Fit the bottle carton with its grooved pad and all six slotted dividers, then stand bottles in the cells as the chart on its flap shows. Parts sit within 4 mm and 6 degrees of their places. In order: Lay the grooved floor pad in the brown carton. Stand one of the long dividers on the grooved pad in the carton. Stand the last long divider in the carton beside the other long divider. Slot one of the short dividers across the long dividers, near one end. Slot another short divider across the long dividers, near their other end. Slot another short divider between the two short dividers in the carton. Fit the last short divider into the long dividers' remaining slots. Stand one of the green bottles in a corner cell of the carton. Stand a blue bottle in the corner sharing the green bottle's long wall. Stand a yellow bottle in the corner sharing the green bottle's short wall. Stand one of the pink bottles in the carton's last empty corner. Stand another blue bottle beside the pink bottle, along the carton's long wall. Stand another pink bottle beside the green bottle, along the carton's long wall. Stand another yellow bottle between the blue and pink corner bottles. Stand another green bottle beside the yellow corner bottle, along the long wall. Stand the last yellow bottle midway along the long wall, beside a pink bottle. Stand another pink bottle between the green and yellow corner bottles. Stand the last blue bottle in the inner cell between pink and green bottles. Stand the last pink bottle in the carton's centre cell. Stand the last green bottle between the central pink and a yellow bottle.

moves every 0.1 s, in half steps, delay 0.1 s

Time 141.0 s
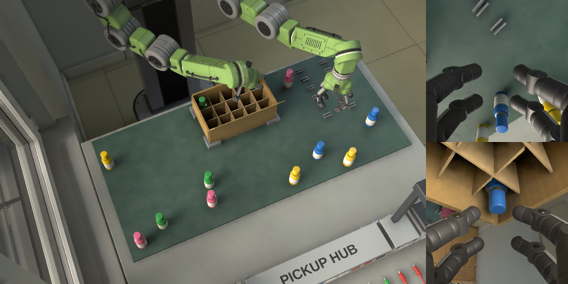C562 R520870510524583551410500543031t519477646i518523647m482523647r482477647e443840519 L590870480495599491593502464030t518523646i518477646m482477647r482522647e539827538

R418484451490532508500 L513494467485466500500
R414490446490532508500 L510496470485466500500
R414498442491534510500 L507498474485466500500
R415504439489534511500 L504500479485466500500
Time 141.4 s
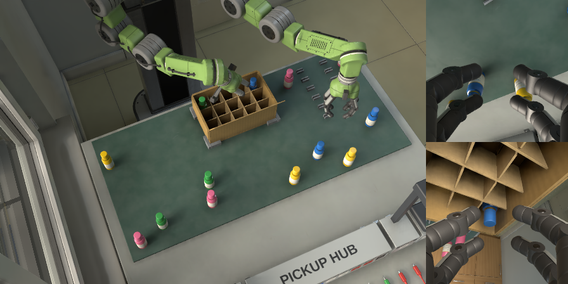C562 R505866499531587539421500562031t519477646i518523647m482523647r482477647e431841521 L594869471497598480599500489030t518523646i518477646m482477647r482522647e542829536

R416510437490534513500 L503502480485466500500
R417512434492534512500 L503500480485466500500
R422516434492534512500 L502502478486468497500
R429516436493534514500 L501504476485468495500
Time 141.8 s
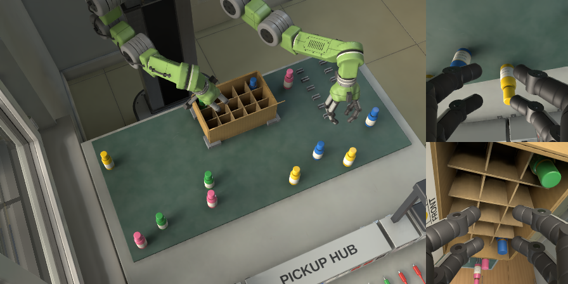C562 R487867485532591524440500580031t519477646i518523647m482523647r482477647e421842523 L596869466504595469599501515030t518523646i518477646m482477647r482522647e541835537

R441514440493534514500 L500504474485466495500
R453512443494534513500 L500506472488466496500
R463508446494534513500 L503510469487468494500
R469506450495534515500 L502510462487468494500
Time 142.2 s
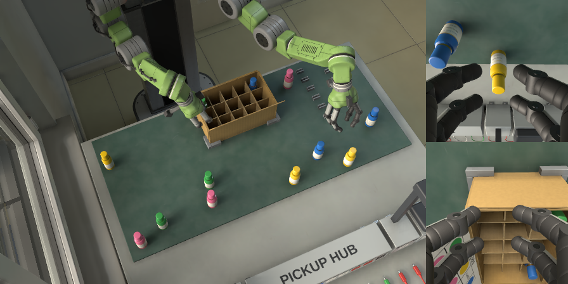C562 R475870471529595512463500593031t519477646i518523647m482523647r482477647e418843522 L597871460516591463592500539030t518523646i518477646m482477647r482522647e537840536

R474502452497534514500 L499512466489472494500
R479500453496534512500 L500508472491478495500
R481500454497534514500 L499508481494486496500
R484500455499534513500 L500504489497492497500
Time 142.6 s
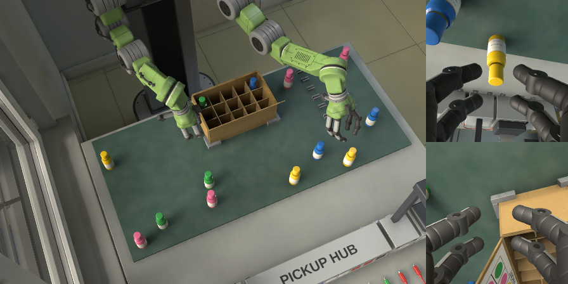C562 R469871459521598503489499599031t519477646i518523647m482523647r482477647e419842517 L598874452527588460582500557030t518523646i518477646m482477647r482522647e534843534

R486498454499534513500 L499500496499496498500
R486498454499534513500
R487498456501534513500
R487498458503534512500
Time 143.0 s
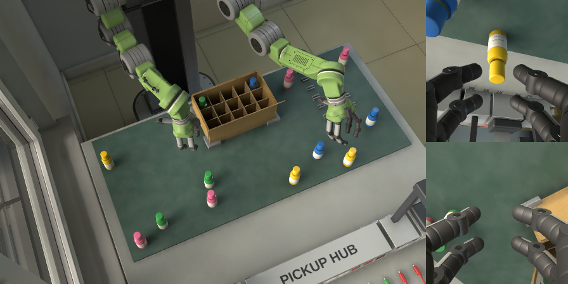C562 R466872448510599499515500599031t519477646i518523647m482523647r482477647e423839510 L598874450530587460580500561030t518523646i518477646m482477647r482522647e533843533

R487498462502530510500
R487498468501524508500
R492498480500516506500
R496498489500508504500
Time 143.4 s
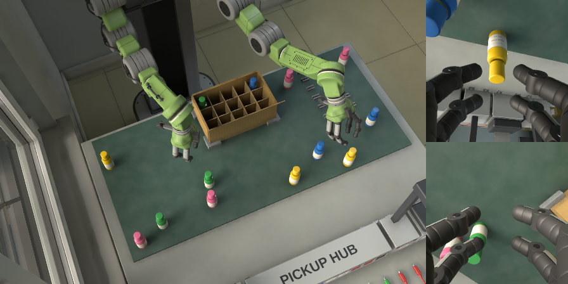C562 R464872439502600500537500593031t519477646i518523647m482523647r482477647e426836502 L598874450530587460580500560030t518523646i518477646m482477647r482522647e533843533

hold
hold
hold
L501510497m500499500r500501500
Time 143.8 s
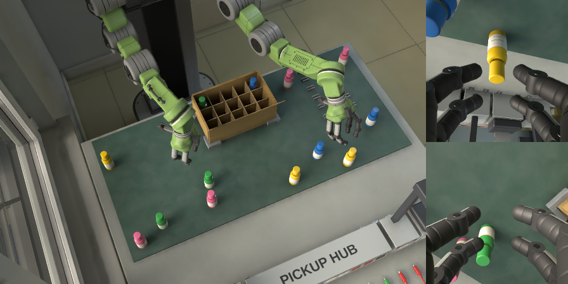C562 R464872437500600500540500592031t519477646i518523647m482523647r482477647e427835501 L598874450530587460580500560030t518523646i518477646m482477647r482522647e533843533

L505524491
R498500501 L506536489
L508540488497498499500
R496498501500502500500 L508542488
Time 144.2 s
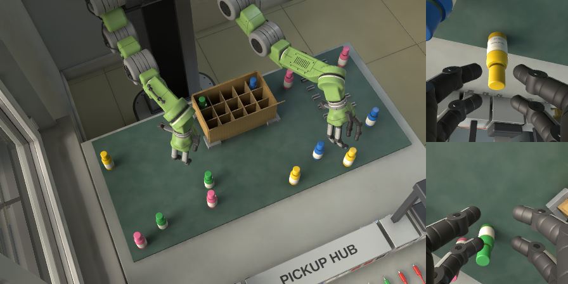C562 R464872437500600500540501592031t519477646i518523647m482523647r482477647e427835501 L600879449530587461580500560030t518523646i518477646m482476647r482523647e534843532

L508538488
L505530491
L502518495
L499508498
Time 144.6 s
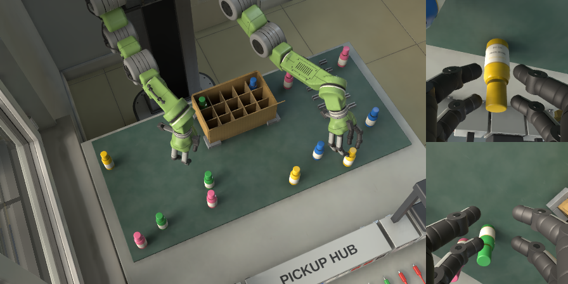C562 R463872437500600500541501591031t519477646i518523647m482523647r482477647e427835501 L602888446531587460579500561030t518523646i518477646m482476647r482523647e535843531

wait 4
L499498503
hold
L499496503
L499496503
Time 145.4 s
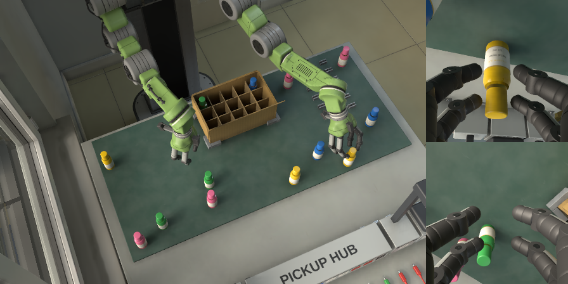C562 R463872437500600500541501591031t519477646i518523647m482523647r482477647e427835501 L602889445531586460579500561030t518523646i518477646m482476647r482523647e535843531

hold
hold
Lm500507500r500493500
hold
hold
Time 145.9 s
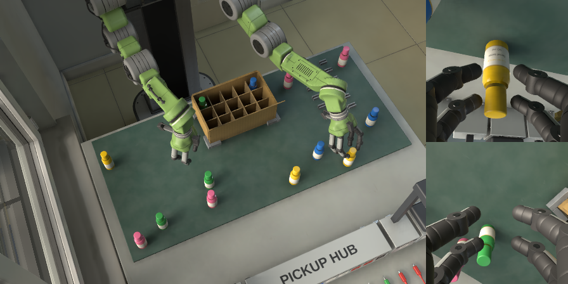C562 R463872437500600500541501591031t519477646i518523647m482523647r482477647e427835501 L602889446531586460579500561030t518523646i518477646m482477647r482522647e535842531

Lm500504500
Lm500506499r500495499
Lm500508497r500493498
Lm500510496r500492497
Lr500490497
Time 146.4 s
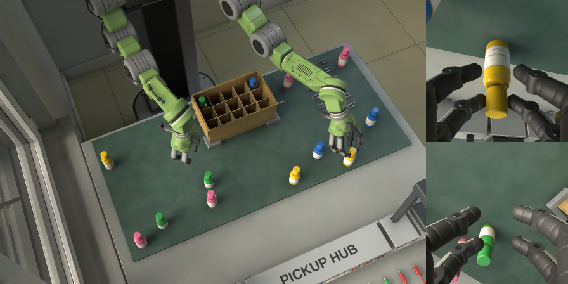C562 R463872437500600500541501591031t519477646i518523647m482523647r482477647e427835501 L602889446531586460579500561030t518523646i518477646m482483647r482518647e535842531

Lm500510496r500489496
Lm500510496r500487496
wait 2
L497486503
L497472503
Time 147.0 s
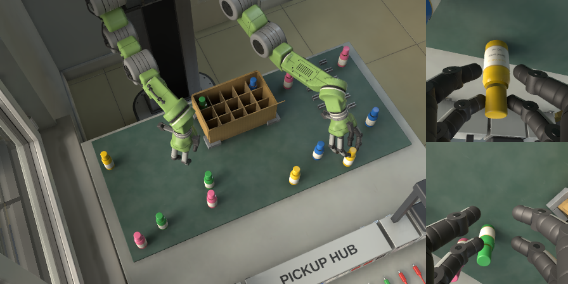C562 R463872437500600500541501591031t519477646i518523647m482523647r482477647e427835501 L602889446531586460579500561030t518523646i518477646m482482647r482517647e535842531

L498450501500502500500
L496430501
L486416503500502500500
L470412506500504500500
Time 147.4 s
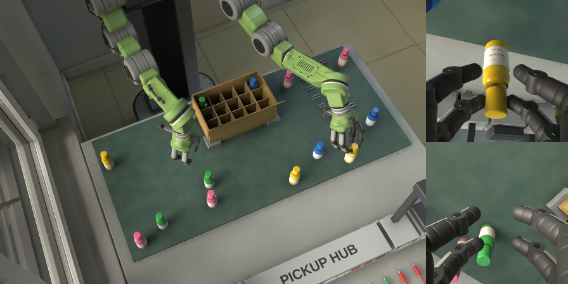C562 R463872437499600500541501591031t519477646i518523647m482523647r482477647e427835501 L602880446530586460580500561030t518523646i518477646m482482647r482517647e536840530

L449414508
L431424511502504499500
L420432511502504499500
L415436513500506500500
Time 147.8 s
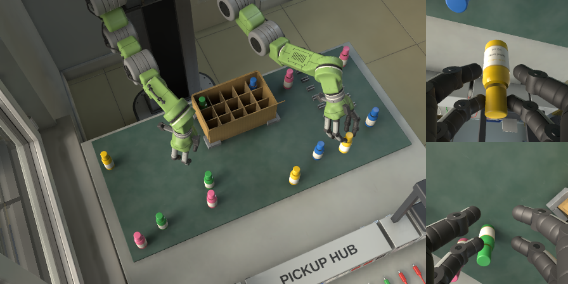C562 R463872437499600500541500591031t519477646i518523647m482523647r482477647e427835501 L593862447530586459581500558030t518523646i518477646m482482647r482517647e532839530

L410442512501508502500
L409448515501510502500
L407452516500514500500
L404456519500518500500
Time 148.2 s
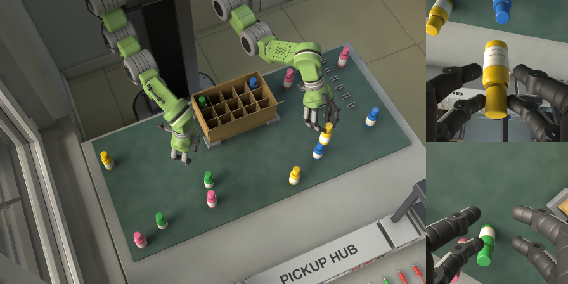C562 R463872437499600500541500591031t519477646i518523647m482523647r482477647e427835501 L574849449528586457584500554030t518523646i518477646m482482647r482517647e524840531

L402458520500522500500
L402460520500526500500
L403464522500528500500
L404468524498530501500
